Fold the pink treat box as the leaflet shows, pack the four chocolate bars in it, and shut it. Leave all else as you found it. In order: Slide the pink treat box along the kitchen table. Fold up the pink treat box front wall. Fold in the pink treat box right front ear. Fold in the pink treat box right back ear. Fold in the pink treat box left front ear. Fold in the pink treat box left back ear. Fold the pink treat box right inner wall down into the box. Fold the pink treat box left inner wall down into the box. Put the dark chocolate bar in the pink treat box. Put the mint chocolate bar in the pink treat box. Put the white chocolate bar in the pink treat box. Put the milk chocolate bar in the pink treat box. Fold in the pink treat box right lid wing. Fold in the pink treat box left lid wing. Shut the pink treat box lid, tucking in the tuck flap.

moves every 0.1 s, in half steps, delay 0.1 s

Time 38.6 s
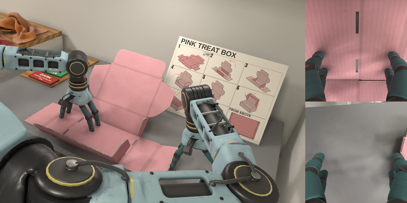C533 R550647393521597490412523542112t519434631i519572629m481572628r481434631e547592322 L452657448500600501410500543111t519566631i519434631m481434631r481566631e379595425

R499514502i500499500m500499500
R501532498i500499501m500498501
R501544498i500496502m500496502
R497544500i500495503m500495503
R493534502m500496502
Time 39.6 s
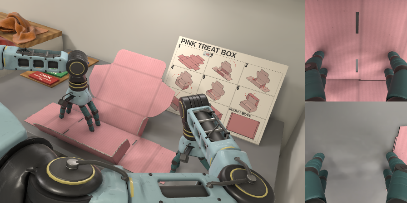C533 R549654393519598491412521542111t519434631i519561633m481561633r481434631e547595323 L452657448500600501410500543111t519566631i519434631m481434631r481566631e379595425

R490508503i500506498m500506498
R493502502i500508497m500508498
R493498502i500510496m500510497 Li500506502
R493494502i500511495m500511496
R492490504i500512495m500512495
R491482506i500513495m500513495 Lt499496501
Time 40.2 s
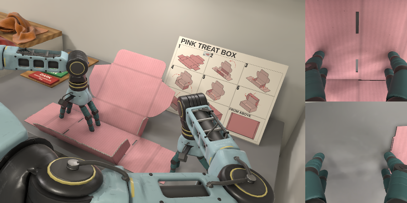C533 R548653393520598491412522542110t519434631i519560633m481560634r481434631e547595323 L452657448500600500410500543111t519566631i519434631m481434631r481566631e379595425

R488476506i500514494m500514494
R486470505i500515494m500514494
R484468508i500515493m500515493
R480464510i500516493m500516492
R475462514i500517493m500517492
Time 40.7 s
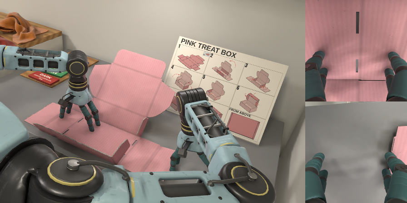C533 R548649394521597490412523542111t519434631i519561633m481561633r481434631e547593324 L452657448501600501410500543111t518566631i519434631m481434631r481566631e379595425

R468460516i500518492m500518491 Li500506501
R469466514i500519491m500519491 Lt500495502m500502500
Ri500520490m500520490
R490482507i500521490m500521490
R502478501i500521490m500520490 Li500505502r500493503
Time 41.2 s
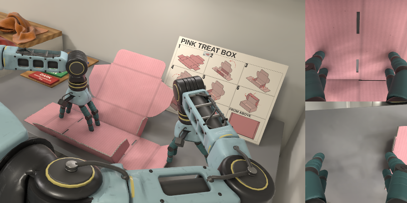C533 R545642395521597490412523542112t519434631i519563632m481563632r481434631e547592326 L452657448500600501410500543111t518567631i519435631m481435631r481567631e379595425

R504480501m500519491e504484495 Li500504502m500501501
R503486500m500514492e502488497 Lt501494502
Ri500508495m500506497 Lm500501501
Ri500491505m500490505
Ri500486508m500486508
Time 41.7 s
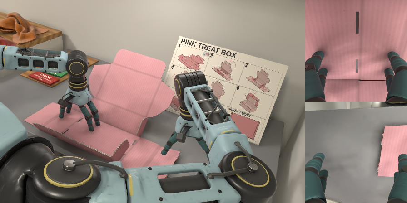C533 R545639395520597490412523541112t519434631i519582623m481581623r481434631e547590325 L451657448500600501410500543111t519565631i519434631m481434631r481566631e379595425

Ri500486507m500486507 Lt500496502i500505503
Ri500491504
hold
hold
R502502501
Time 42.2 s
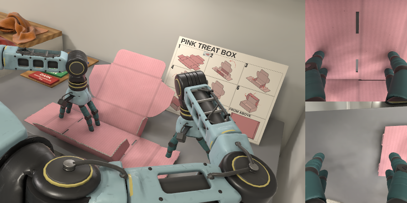C533 R545639395520597490412523542112t519434631i519567631m481566631r481434631e547590325 L452657448500600501410500543111t519566631i519434632m481434631r481566631e379595425

Li500505502
Ri500499500 Lr500493502
R500500500 Lm500501501
Li500505501
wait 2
R517522490
R532546484
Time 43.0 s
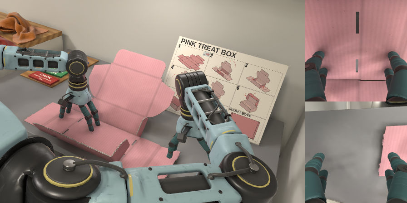C533 R546639395520597490412523542112t519434631i519566631m481566631r481434631e547590325 L452657448500600501410500543111t519566631i519434631m481434631r481566631e379595425

R533568482
R521578488
R506570495 Li500505502
R500554500
R493536502 Lr500494502
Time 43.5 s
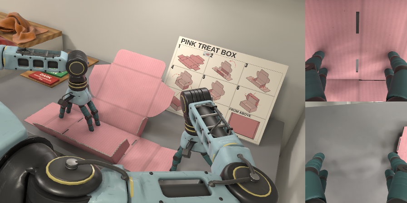C533 R550651392520597490412523542112t519434631i519566631m481566631r481434631e547594322 L452657448500600501410500543111t519566631i519434631m481434631r481566631e379595425

R492522504
R488512506
R484510508 Lt500496502m500502500
R484510508i500502500
Rm500503499
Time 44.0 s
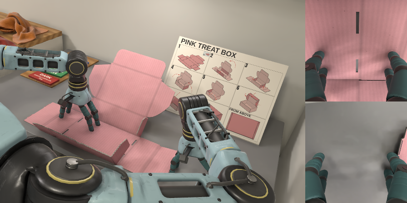C533 R548654393519598491412521542111t519434631i519562632m481562632r481434631e547595323 L452657448500600501410500543111t519567631i519434631m481434631r481566631e379595425

R492506504i500506499m500505499 Lm500501500
R493500502i500507498m500507498 Lt500495501
R493496502i500509497m500509497 Li500504502
R493494502i500510496m500510496
R492488504i500511496m500511496 Lt500495502
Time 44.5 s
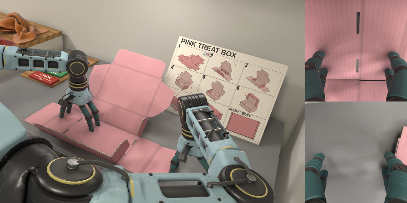C533 R548654393519598491412521542111t519434631i519561634m481561633r481434631e547595323 L452657448500600500410500543111t519566631i519434631m481434631r481566631e379595425

R491480506i500511495m500511495 Lm500500501
R488474506i500512495m500512495
R487470508i500512494m500512494 Lt500494502
R484468508i500512494m500512494
R480466510i500512494m500512494 Lr500494503
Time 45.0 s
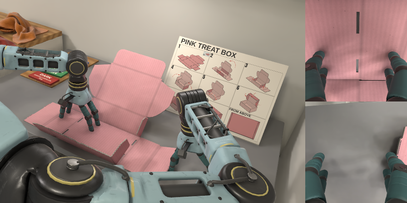C533 R547649393520597490412523542112t519434631i519564632m481564632r481434631e547594324 L452657448500600501410500543111t519566631i519434631m481434631r481566631e379595425

R473462512i500511494m500512494
R472462514i500509495
R477470510m500506497 Li500504501
R488480506i500503499m500503499 Lm500501500
R500478500i500501500m500501500 Lr500495502
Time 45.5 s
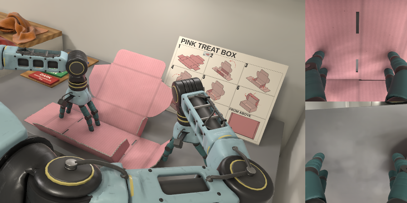C533 R543642395520597491412522542112t519434631i519573627m481573627r481434631e547592326 L452657448500600501410500543111t519566631i519434631m481434631r481566632e379595425

R511472496i500499501m500499501 Lt500495502
R511476496i500497502m500497502
Ri500496502m500496502 Lr500495501
R503492500i500496502m500496502 Lt500495502i500504502
Ri500496501m500496501
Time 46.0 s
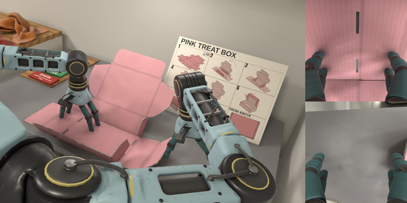C533 R545639395520597490412523542112t519434631i519570630m481570630r481434631e547591325 L452657448500600501410500543111t519566631i519434631m481434631r481566631e379595425

Ri500497501m500497501
Ri500497501m500497501
hold
R489496504502500504500m500499500
R456482515510500523500i500501500m500501500e501494498
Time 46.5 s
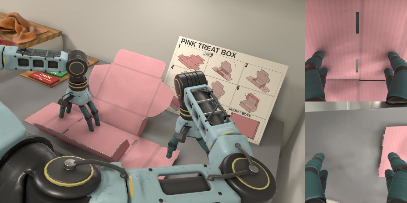C533 R545638395520598491412522542112t519434631i519565631m481565631r481434631e547591325 L452657448500600501410500543111t519566631i519434631m481434631r481566631e379595425

R420470530517500538500i500501500m500501500e499496504 Lr500496502
R389470545517500538500e491498528
R372478554512500527500e482504551
R363488560e471508573
R361494563e460506587 Lt500495502
